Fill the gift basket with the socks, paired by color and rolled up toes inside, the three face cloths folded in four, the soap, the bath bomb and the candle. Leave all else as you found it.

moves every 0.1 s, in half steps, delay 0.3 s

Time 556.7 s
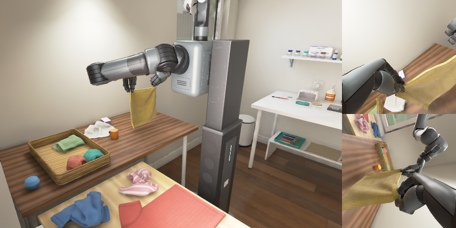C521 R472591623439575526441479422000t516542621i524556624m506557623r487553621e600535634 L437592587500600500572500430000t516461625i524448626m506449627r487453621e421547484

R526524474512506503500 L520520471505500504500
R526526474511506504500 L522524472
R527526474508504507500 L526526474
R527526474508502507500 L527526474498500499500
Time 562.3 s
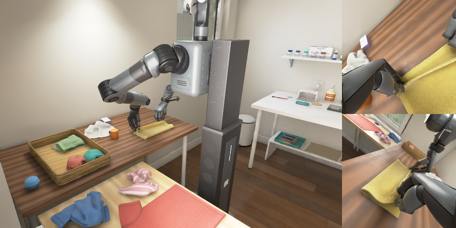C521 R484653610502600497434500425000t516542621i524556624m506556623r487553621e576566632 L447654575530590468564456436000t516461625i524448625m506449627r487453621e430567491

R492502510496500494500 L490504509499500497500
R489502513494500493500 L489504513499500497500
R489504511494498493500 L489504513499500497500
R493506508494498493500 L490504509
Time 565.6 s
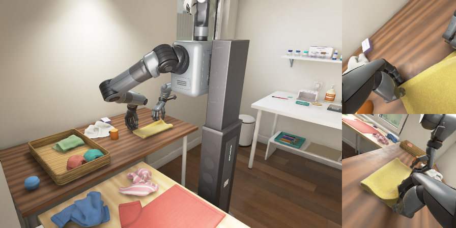C521 R482654617509599492434500425024t517527624i525567625m506567625r486567621e570568632 L441654580529591471564459435016t517470623i525437624m506437624r486437621e430568493

R506480496502498505500t500494500i501506500m500506500r499506500 L493478502509500510500t500508500i501492500m500492500r499492500
R506468490505498504500t500499500i500501500m500501500r500501500 L490466498511498511500t500503500i500498500m500498500r500498500
R507462488505498504500t500493500i501506500m500507500r499506500 L488458497512498513500t500507500i501493500m500493500r499494500e491482475
R508464486504498506500t500498500i500501500m500501500r500501500 L490458498514498514500t500503500i500498500m500498500r500498500
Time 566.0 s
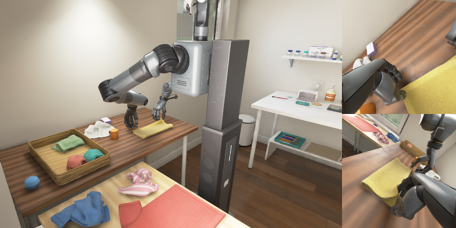C521 R483652617505600495434500425033t517522624i526572625m506572625r485572621e573566632 L440652581524594476566466433028t517475623i526431624m506431624r485430621e430568491

R505464487t500493500i501506500m500506500r499506500 L489458500514500514500t500507500i501493500m500493500r499493500
R506468490503500503500t500493500i501507500m500506500r499507500 L490462498513500511500
R505480493 L494476500
Ri500503500 L498492499
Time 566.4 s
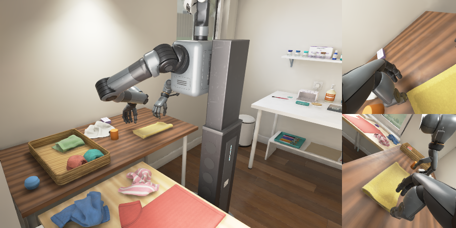C521 R484644614502600498435500424042t517517624i526576625m506576625r485576621e577562634 L437643581514598486570480431040t516482623i526425624m506425624r485425621e428565486

R500500500r500501500 L500500500500500500500
Rm500501500
hold
R501500498 L500498496t500502500i500498500m500498500r500498500
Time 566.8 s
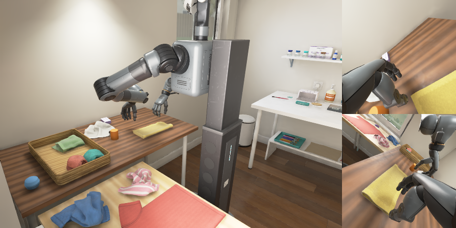C521 R485641613501600500435500424055t517511624i527583625m506582625r484583621e580560634 L436639581510599490570486430049t516486623i527421624m506420624r484420621e428563483

R504504489502502501500 L495488479501498503500
R508510480502504501500t500501500r500499500e509498499 L491476462504498506500t500502500
R511512477500506500500 L489472453506498507500t500502500i500498500m500498500r500498500
R511510477500506500500 L487470452504496506500t500502500i500498500m500498500r500498500
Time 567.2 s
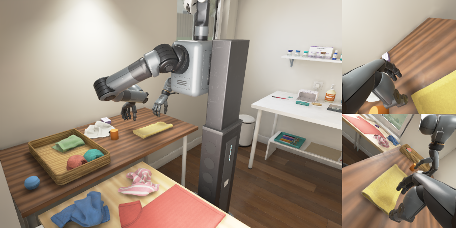C521 R485641613501600500435500424056t517510624i527583625m506583625r484583621e580560634 L436639581510599490571486431051t516487623i527420624m506419624r484419621e427563483

R510512476499506502500m500499500 L487472452505496504500t501502500m500498500r500498500e498468452
R511514477499508502500m500499500 L488472454505498504500t501502500i500498500m500498500r500498500
R512512475500508500500t500504500i500498500 L489472453504498506500t500502500i500498500m500498500r500498500
R510512476502506501500t500501500i500499500 L489472453502498505500t500502500
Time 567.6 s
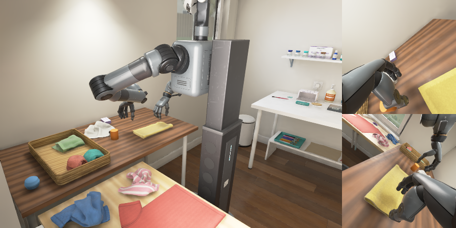C521 R487644607500600500431500427055t517511624i527583625m506583625r484582621e583560633 L432632570506600495573492432055t516489623i527417624m506417624r484417621e427557470

R506512485 L489480453503498503500t500502500i500498500m500498500r500498500
R501514496 L488486454t500502500
R500516500t500499500 L489490457t500502500i500498500m500498500r500498500
R500516500 L489488457499500502500t500502500
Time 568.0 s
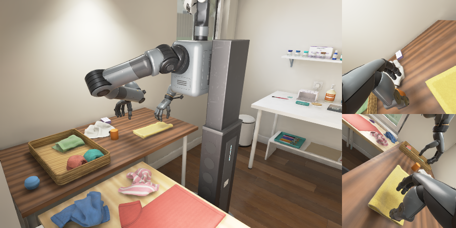C521 R489646603500600500428500430052t517513624i527582625m506582625r484582621e585562632 L430627561502600498574497433059t517491623i527416624m506415624r484415621e427552461

R500516500 L490488455501500503500t500502500i500498500m500498500r500498500
R502514501 L490488455t500502500
R502514501 L489490457t500502500i500498500m500498500r500498500
R500514500 L489490457
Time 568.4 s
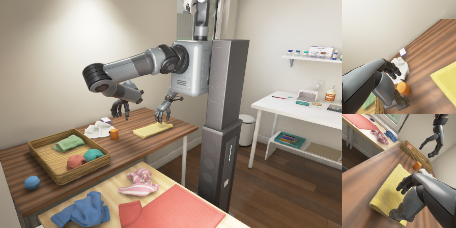C521 R489649603499600500428500430053t517512624i527582625m506582625r484582621e585563631 L428624551501600498574498433063t517493623i527414624m506413624r484413621e430545452

R498516499 L489490457501500503500t500502500i500498500m500498500r500498500
R500514500 L491490458
R500508500 L496492473
L499496491
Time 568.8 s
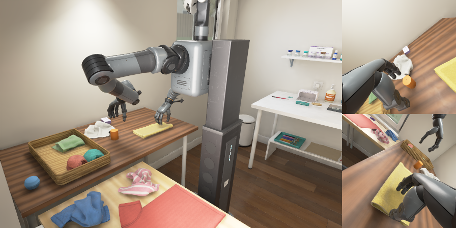C521 R489653603500600500428500430053t517512624i527582625m506582625r484582621e584565631 L425622542500600499574499433067t517495623i527412624m506411624r484411621e433536444

hold
hold
hold
R499506497t500499500 L500500500
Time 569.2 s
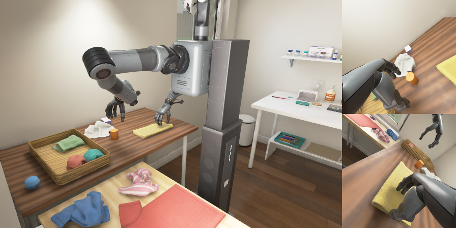C521 R489654603500600500428500430053t517512624i527582625m506582625r484582621e583566630 L424620537500600500574500433069t517496623i527411624m506410624r484410621e436530440

R496510494498502499500
R498508495
R499504497
hold
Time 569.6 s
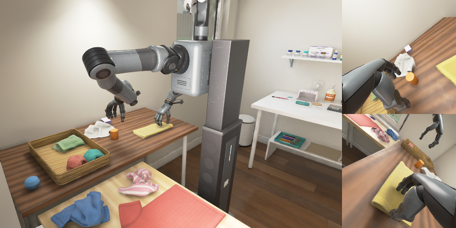C521 R489655603500600500428500430054t516512624i527582625m506582625r484582621e583566630 L424620537500600500574500433069t517496623i527411624m506410624r484410621e436530441

hold
hold
R500502500
R500504500
R500506500
